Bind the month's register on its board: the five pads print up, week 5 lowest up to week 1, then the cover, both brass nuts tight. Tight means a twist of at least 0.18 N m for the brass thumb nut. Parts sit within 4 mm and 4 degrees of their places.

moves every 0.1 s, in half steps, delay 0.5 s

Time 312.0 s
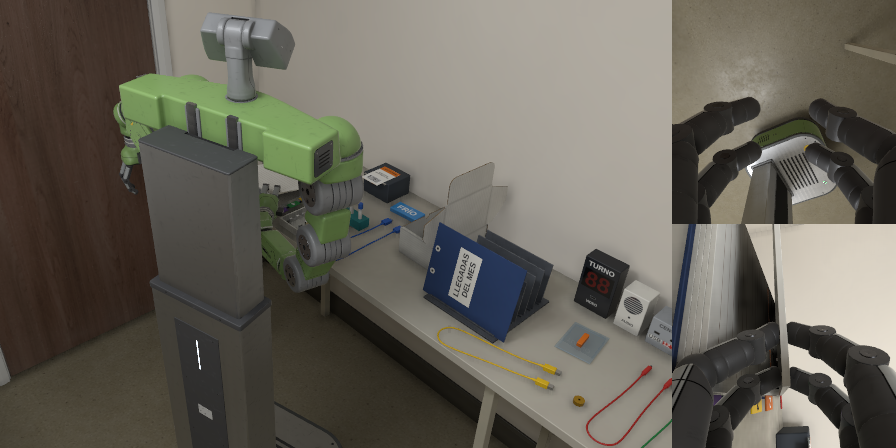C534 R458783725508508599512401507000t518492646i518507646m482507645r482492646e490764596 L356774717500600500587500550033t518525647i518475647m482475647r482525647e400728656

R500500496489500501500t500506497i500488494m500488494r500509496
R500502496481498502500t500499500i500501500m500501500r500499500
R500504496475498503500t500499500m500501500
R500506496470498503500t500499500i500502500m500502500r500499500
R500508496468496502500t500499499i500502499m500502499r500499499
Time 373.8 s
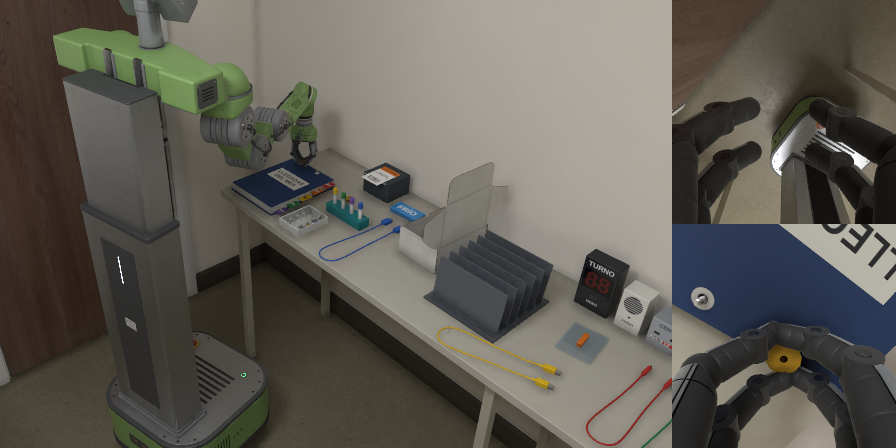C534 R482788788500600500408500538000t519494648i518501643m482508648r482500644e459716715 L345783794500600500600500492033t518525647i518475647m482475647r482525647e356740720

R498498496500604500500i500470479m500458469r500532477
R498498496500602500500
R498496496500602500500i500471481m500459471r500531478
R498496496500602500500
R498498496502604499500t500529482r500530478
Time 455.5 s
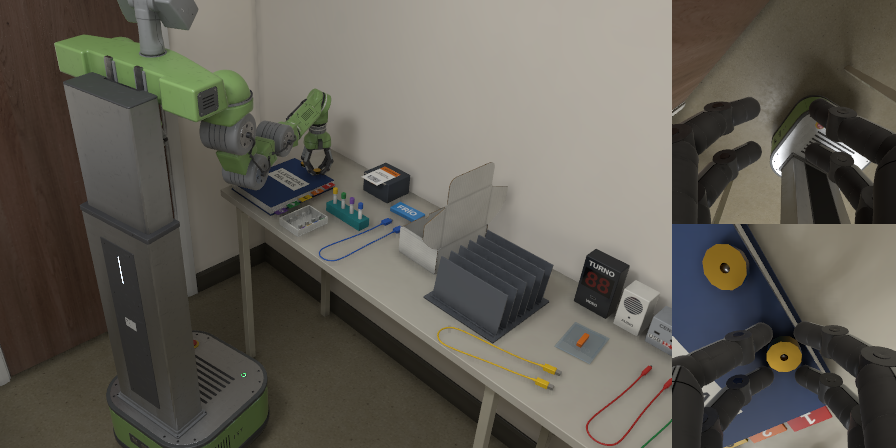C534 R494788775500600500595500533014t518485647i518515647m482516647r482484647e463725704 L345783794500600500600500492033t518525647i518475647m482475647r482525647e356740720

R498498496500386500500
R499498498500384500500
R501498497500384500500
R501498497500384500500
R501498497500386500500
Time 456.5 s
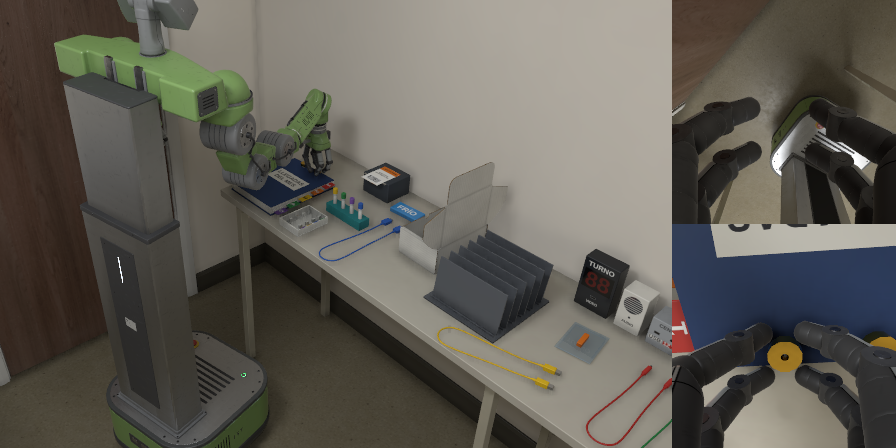C534 R494788775500600500428500570015t518485647i518515647m482516647r482485647e463733704 L345783794500600500600500492033t518525647i518475647m482475647r482525647e356740720

R499498498500390500500
R499498498500396500500
R499498498500414500500
R501498497500438500500
R501498497502466499500
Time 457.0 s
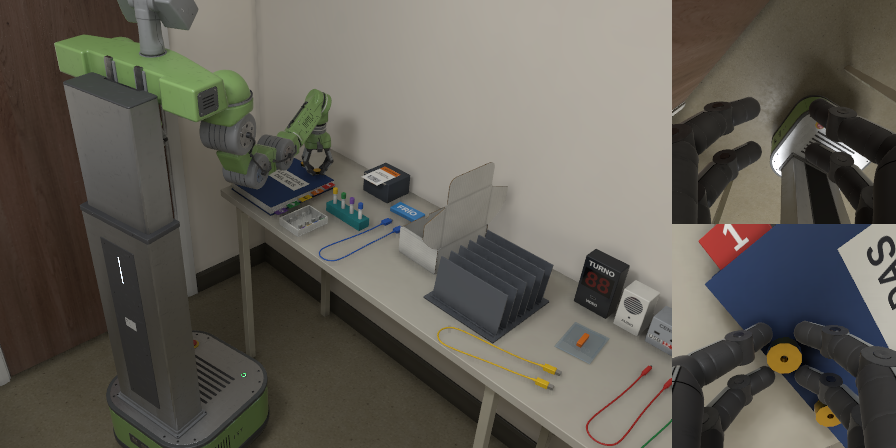C534 R494788775500600500403500476015t518485647i518515647m482516647r482485647e463736705 L345783794500600500600500492033t518525647i518475647m482475647r482525647e356740720

hold
hold
hold
Rt500505500i500495500m500495500r500505500 Lt500494500i500505500m500505500r500495500
R499500498500502500500 L501496497t500488500i500511500m500511500r500489500
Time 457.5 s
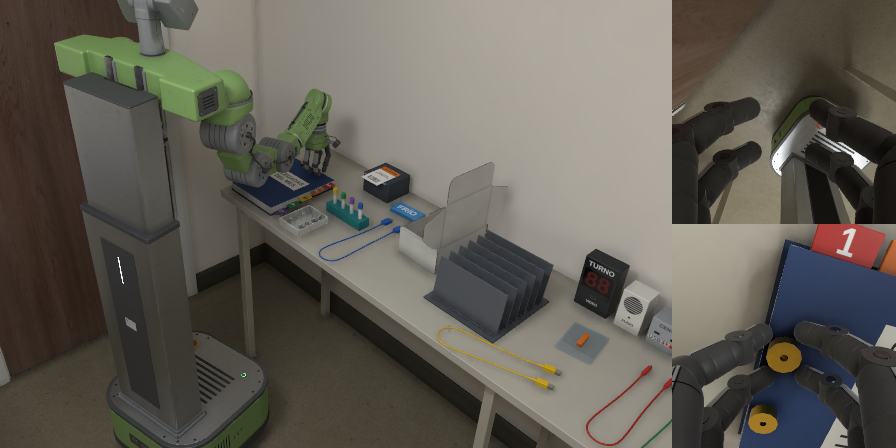C534 R494788775500600500451500413015t518485647i518515647m482516647r482485647e463738705 L345783794500600500600500492033t518525647i518475647m482475647r482525647e356740720

R499498498500512500500t500505500i500495500m500494500r500506500 L502492499t500488500i500512500m500512500r500488500
R499498498500528500500t500505500i500494500m500494500r500506500 L505488502502502499500t500495498i500506498m500506498r500494498
R498498496500554500500t500505500i500494500m500494500r500506500 L518484509504506500500t500487494i500519492m500519492r500481492
R498500496501578502500t500505500i500494500m500494500r500505500 L533482520506512499500t500499500i500501500m500501500r500499500
R499500498501598502500t500505497i500492496m500491496r500508496 L554478530510518498500t500492497i500511496m500511496r500489496
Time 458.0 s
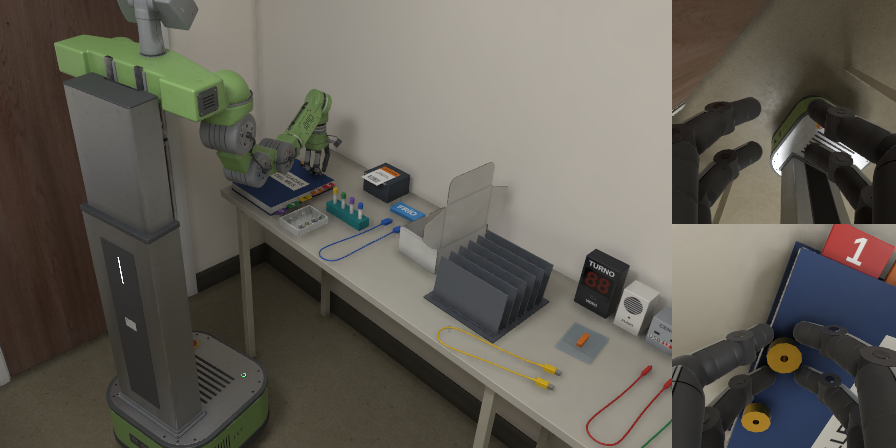C534 R494788775500600500456500410008t518488647i518512647m482513647r482488647e463739705 L345783794500600500600500492024t518519647i518479647m482479647r482521647e356740720

R501500497500610500500t500517491i500476486m500476486r500525486 L569476539512522497500t500486494i500518491m500519491r500481491
R501498497500616500500t500526484i500464475m500464475r500537475 L581478533511526495500t500501501i500499501m500499501r500501501
R501496497500618500500t500528483i500463474m500462473r500538473 L587480521510530493500t500506503i500493504m500494504r500506504
R501496497500618500500i500464474 L595482504509532491500m500493503r500507503
R499496498500618500500 L601484488507534490500m500496502r500504502
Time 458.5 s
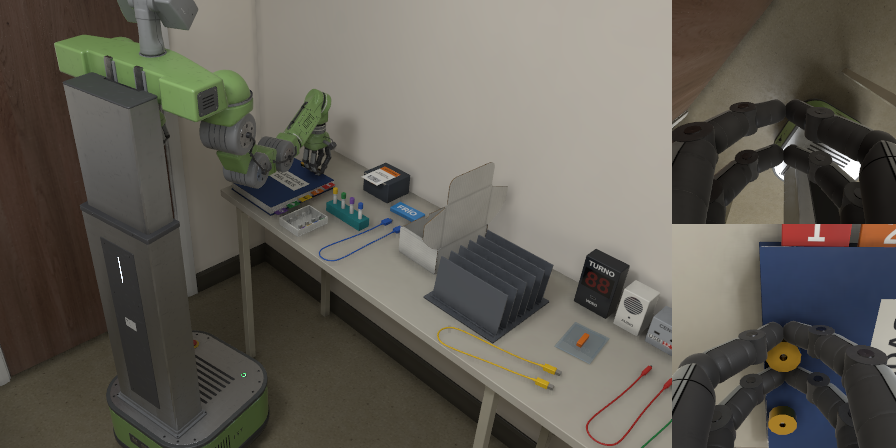C534 R494788775500600500416500445000t518493647i518506647m482507647r482494647e463737705 L352779798500600504599500484000t518509645i518492644m482492644r482508644e357739722

R498496496500618500500 L605486473503536488500
R499498498500618500500 L606488466502538486500
R499498498502618499500 L607488464500538487500
R499496498502618499500 L607490464501538488500
R499498498500618500500 L604492458501538488500
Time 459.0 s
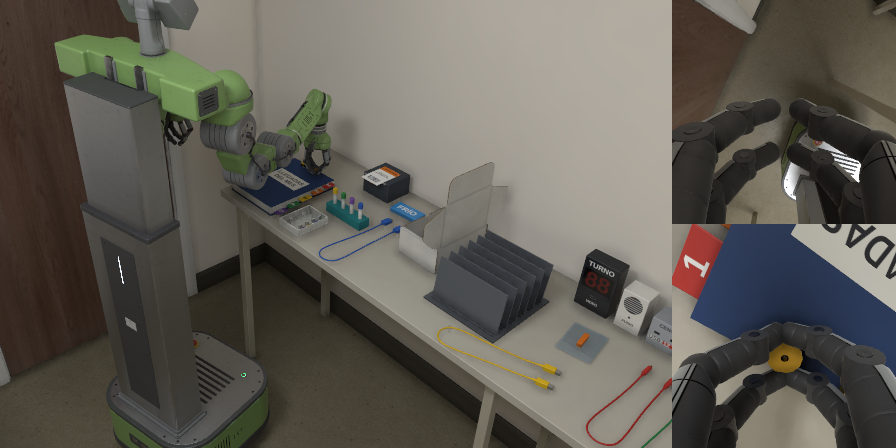C534 R494788775500600500410500544000t518495646i518504646m482506646r482496646e463732704 L375775803508599511591497459007t518512647i518488647m482488646r482512646e361738724

R501498497501618502500 L601496451500536491500
R499498498502618499500 L594500441500532496500
R501498497500616500500 L587506431503528501500
R501498497500616500500 L577512420504526505500
R501498497500618500500 L575516414503524507500
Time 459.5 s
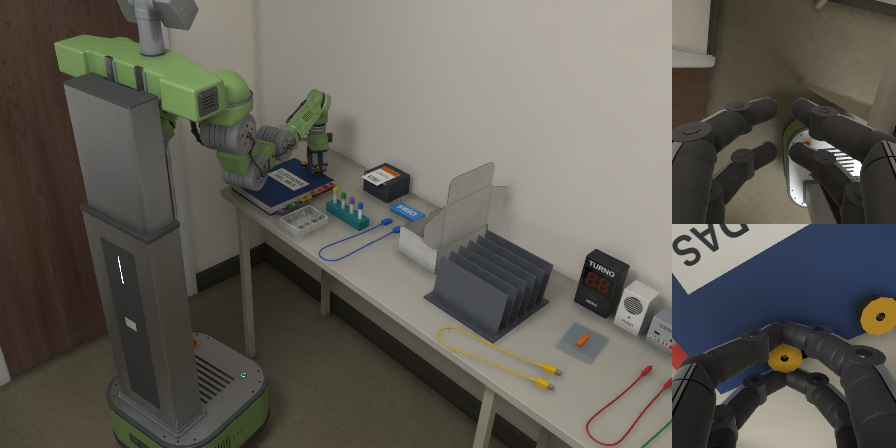C534 R494788775500600500482500598000t518495646i518504646m482506646r482496646e463728704 L400772795519598508574491433008t518512647i518488647m482488647r482512647e363739722

R499498498502618499500 L573518411504522509500
R499498498502618499500 L569518412504522509500
R501498497500618500500 L560516421503520507500
R498498496500616500500 L549512435503516505500
R498498496500612500500 L533508453502510504500
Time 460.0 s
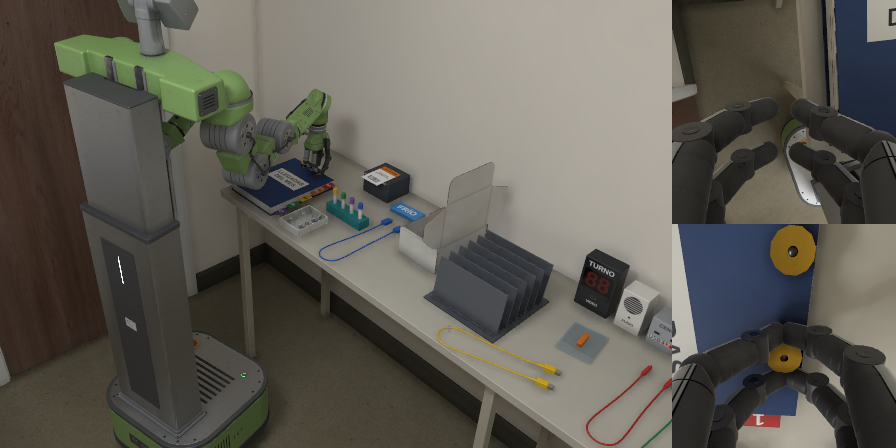C534 R494788775500600500575500566000t518495646i518504646m482506646r482497646e463722704 L423774779520598505554493416008t518512647i518488647m482488647r482512647e366739718

R499498498500606500500 L520504471501506502500
R499498498500588500500r500534475 L508502485
R499498498500564500500t500523485i500468478m500465476r500531478e500552500 Le519546513
R499498498500534500500t500519489i500474484m500472482r500525484 Le518546514
Rt500520489i500472483m500469481r500526483 Le518546514
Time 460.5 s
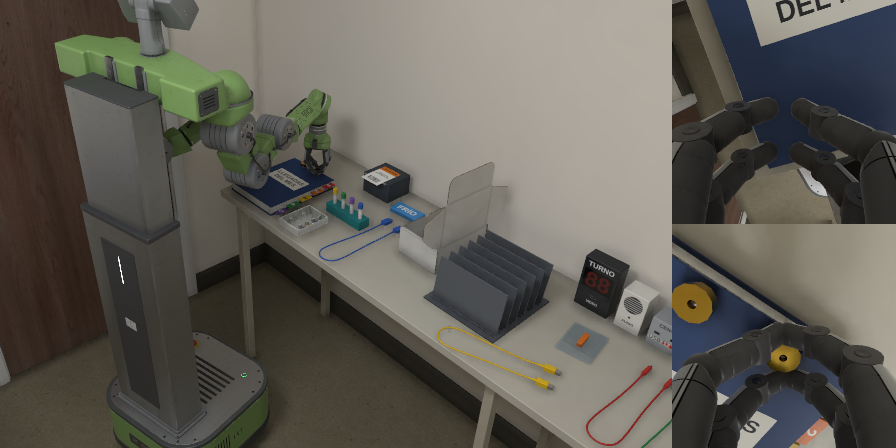C534 R494788775500600500592500460000t519496646i518503645m482505646r482499645e463719704 L439779759513599506539500408008t518512647i518488647m482488647r482512647e370740714

R497500499500502500500t500523486i500469479m500466477r500530480 Le519546513
Rt500525484i500467476m500462473r500533476 Le518546514
Rt500526483i500465474m500460471r500534474
hold
Ri500465474m500461472r500533475
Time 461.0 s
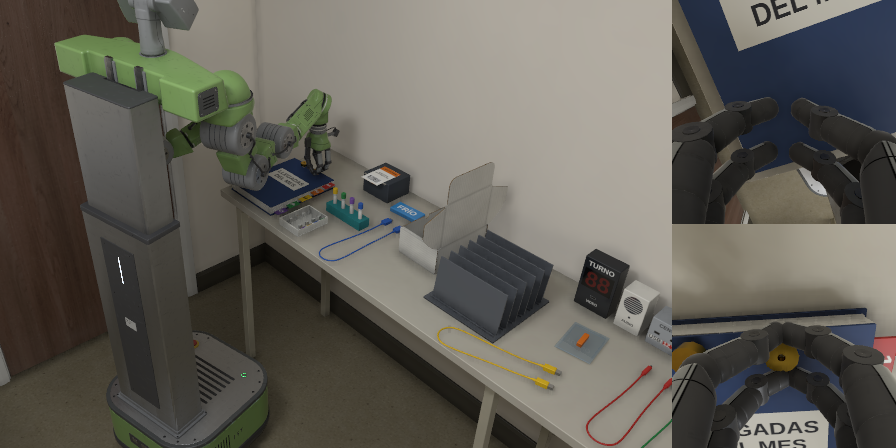C534 R495788774500600500563500422000t519496646i518503645m482507647r482498645e463725704 L441779757513599505538500407008t518512647i518488647m482488647r482512647e370740714

R498498501t499515490i500477484m500472482r500522485 L499502498
Rt499496498i500500497m500496495r500498497 L499504498
Rt499483501i500518501m500514499r500480501 L499512498
Rt500481502i500521502m500516500r500479502 L498516501
Rt500483502i500520503r500481503 L497520499
R499498498500498500500t500493500i500509501 L499520498
R498500496500490500500t500499500r500497500 L499524498
R498498496502476499500r500499500 L499522498
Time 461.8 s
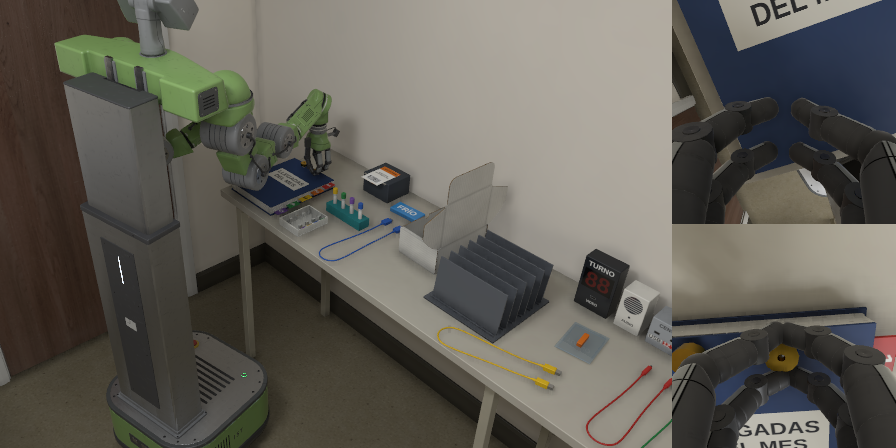C534 R494788774500600500562500422000t519495645i518503644m482508647r482497645e463725704 L441779757513599505538500407008t518512647i518488647m482488647r482512647e370740714

R498498496502450499500 L499522498
R499498498500426500500 L499520498
R499500498500406500500 L499522498
R499498498500394500500 L499522498
R502500495496388500500 L498526496
